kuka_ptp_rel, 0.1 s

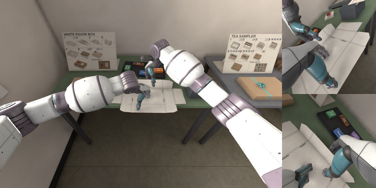R joints 86 21 -52 76 48 -90 23, 838 -71 846, -36 -11 -93, 89 26 -37, 62, tips 21 17 153, 31 99 155, 6 99 154. L joints 86 35 -75 108 41 -70 45, 695 -10 806, -6 4 -100, -88 46 7, 99, tips 22 2 154, 30 -118 155, 6 -117 154. Torso joints 431. Base. Head 0 47. Camera 218 1 1384, 68 0 -73, 0 -100 0

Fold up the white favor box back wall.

R: PTP_REL {A1 -1.77, A2 1.95, A3 0.45, A4 4.38, A5 -0.93, A6 2.08, A7 0.21}
R: GRIP(60.5)
L: PTP_REL {A1 -0.02, A2 0.03, A3 0.01, A4 -0.09, A5 0.07, A6 0.11, A7 -0.08}
L: GRIP(101.4)
L: SET_middle({middle_x 0.1, middle_y -1.4, middle_z -0.2})
